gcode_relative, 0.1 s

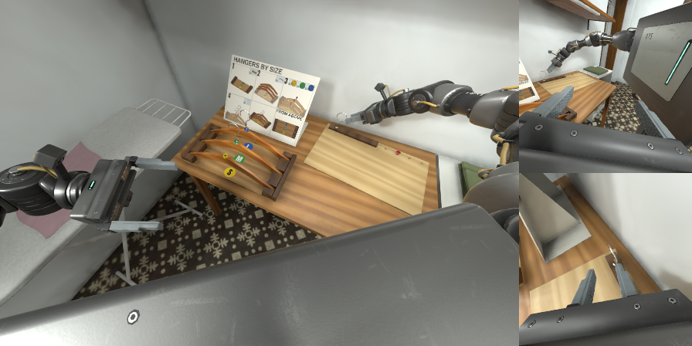R 638 -561 117, 58 35 -73, 49 -87 -3, 36. L 299 131 347, -20 -97 -12, -98 21 -6, 110. Base. Camera 118 -16 644, 52 -12 -84, -22 -97 0

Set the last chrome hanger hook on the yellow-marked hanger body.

T1 G91 G1 X1.4 Y-4.5 Z-0.5 A-0.3 B-0.5 C-0.1 S35.8
